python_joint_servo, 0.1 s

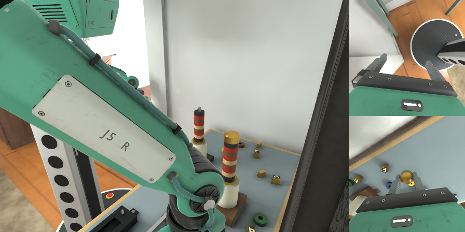R joints 65 68 -116 88 78 -41 -104, 444 -524 853, 0 -1 -100, -74 -67 0, 34. L joints -49 4 8 112 34 -51 97, 165 263 777, 29 -28 -92, -88 -46 -14, 110. Torso joints 862. Base. Camera 451 -747 1254, -11 91 -40, 99 10 -3
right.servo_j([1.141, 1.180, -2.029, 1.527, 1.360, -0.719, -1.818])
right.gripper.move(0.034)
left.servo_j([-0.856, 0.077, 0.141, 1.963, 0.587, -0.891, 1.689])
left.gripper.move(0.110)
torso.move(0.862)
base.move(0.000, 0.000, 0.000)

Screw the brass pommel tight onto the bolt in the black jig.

right.servo_j([1.187, 1.201, -2.026, 1.622, 1.311, -0.787, -1.896])
right.gripper.move(0.000)
left.servo_j([-0.855, 0.077, 0.141, 1.964, 0.586, -0.892, 1.690])
